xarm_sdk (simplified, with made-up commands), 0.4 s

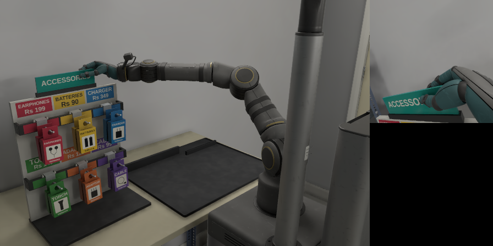R 623 314 456, 7 97 -25, 96 0 28, 2, tips 17 33 105, 18 48 105, 4 46 106. Base. Camera -408 795 682, 70 -63 -34, -67 -74 0
arm.set_servo_cartesian([622.8, 313.8, 456.0, 131.7, -68.4, 136.1])
arm.set_gripper_position(16)
arm.move_thumb(17.0, 32.9, 104.9)
arm.move_index(17.6, 48.5, 105.2)
arm.move_middle(3.8, 45.6, 106.2)
base.move(0.0, 0.0, 0.0)

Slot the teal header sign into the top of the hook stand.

arm.set_gripper_position(269)
arm.move_thumb(13.6, 20.4, 104.0)
arm.move_index(17.6, 60.0, 105.2)
arm.move_middle(3.7, 58.2, 105.2)
base.move(-0.1, 0.2, 0.0)
